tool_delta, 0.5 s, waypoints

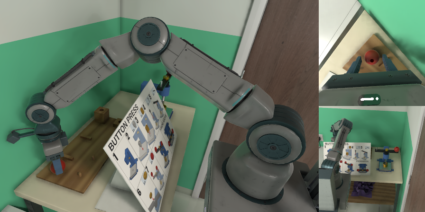R -291 545 458, 0 100 1, -54 -1 84, 63. Base. Camera 594, 6 52 85, 99 -11 0

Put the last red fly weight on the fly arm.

R500500513500500500500
